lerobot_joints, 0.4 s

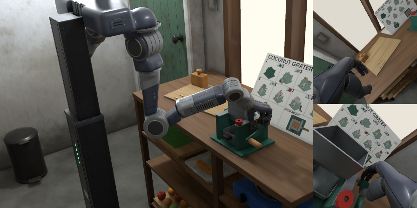R joints 67 8 -34 101 -154 71 145, 452 -371 117, 10 -4 -99, 99 3 10, 21, tips 13 28 124, 24 64 125, 5 64 125, -10 43 56, -22 42 51. L joints 107 45 -58 134 73 -103 -6, 303 334 306, 0 0 -100, -98 20 0, 33, tips 15 -23 124, 23 -71 126, 7 -71 126, -10 -41 66, -21 -39 60. Torso joints 700. Base. Camera -479 -1396 870, 40 82 -42, 87 -48 -10
{"right_j1.pos": 66.6, "right_j2.pos": 7.8, "right_j3.pos": -33.6, "right_j4.pos": 101.5, "right_j5.pos": -153.9, "right_j6.pos": 70.8, "right_j7.pos": 145.5, "right_grip.pos": 22, "right_thumb_x.pos": 13.3, "right_thumb_y.pos": 28.4, "right_thumb_z.pos": 124.4, "right_index_x.pos": 24.1, "right_index_y.pos": 64.2, "right_index_z.pos": 125.4, "right_middle_x.pos": 4.6, "right_middle_y.pos": 64.2, "right_middle_z.pos": 125.1, "right_ring_x.pos": -10.3, "right_ring_y.pos": 43.2, "right_ring_z.pos": 55.9, "right_little_x.pos": -22.0, "right_little_y.pos": 41.7, "right_little_z.pos": 50.7, "left_j1.pos": 106.6, "left_j2.pos": 44.7, "left_j3.pos": -57.8, "left_j4.pos": 134.1, "left_j5.pos": 72.7, "left_j6.pos": -102.8, "left_j7.pos": -5.5, "left_grip.pos": 34, "left_thumb_x.pos": 15.1, "left_thumb_y.pos": -23.0, "left_thumb_z.pos": 124.2, "left_index_x.pos": 23.5, "left_index_y.pos": -70.9, "left_index_z.pos": 125.5, "left_middle_x.pos": 6.6, "left_middle_y.pos": -71.1, "left_middle_z.pos": 125.7, "left_ring_x.pos": -9.8, "left_ring_y.pos": -40.7, "left_ring_z.pos": 66.1, "left_little_x.pos": -21.0, "left_little_y.pos": -39.4, "left_little_z.pos": 59.7, "t1.pos": 700.0, "forward.pos": 0.0, "left.pos": 0.0, "turn_left.pos": 0.0}

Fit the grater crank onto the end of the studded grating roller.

{"right_j1.pos": 66.5, "right_j2.pos": 8.0, "right_j3.pos": -33.6, "right_j4.pos": 101.4, "right_j5.pos": -154.0, "right_j6.pos": 70.8, "right_j7.pos": 145.6, "right_grip.pos": 44, "right_thumb_x.pos": 14.1, "right_thumb_y.pos": 18.6, "right_thumb_z.pos": 124.1, "right_index_x.pos": 24.1, "right_index_y.pos": 76.4, "right_index_z.pos": 125.3, "right_middle_x.pos": 5.5, "right_middle_y.pos": 75.7, "right_middle_z.pos": 125.1, "right_ring_x.pos": -10.3, "right_ring_y.pos": 41.2, "right_ring_z.pos": 58.9, "right_little_x.pos": -22.0, "right_little_y.pos": 40.7, "right_little_z.pos": 54.7, "left_j1.pos": 106.4, "left_j2.pos": 44.7, "left_j3.pos": -57.9, "left_j4.pos": 134.1, "left_j5.pos": 72.6, "left_j6.pos": -102.7, "left_j7.pos": -5.5, "left_grip.pos": 34, "left_thumb_x.pos": 15.3, "left_thumb_y.pos": -23.1, "left_thumb_z.pos": 124.2, "left_index_x.pos": 23.5, "left_index_y.pos": -70.8, "left_index_z.pos": 125.5, "left_middle_x.pos": 6.5, "left_middle_y.pos": -70.5, "left_middle_z.pos": 125.7, "left_ring_x.pos": -9.9, "left_ring_y.pos": -40.9, "left_ring_z.pos": 65.5, "left_little_x.pos": -20.7, "left_little_y.pos": -39.4, "left_little_z.pos": 59.8, "t1.pos": 700.0, "forward.pos": 0.1, "left.pos": -0.2, "turn_left.pos": -0.1}
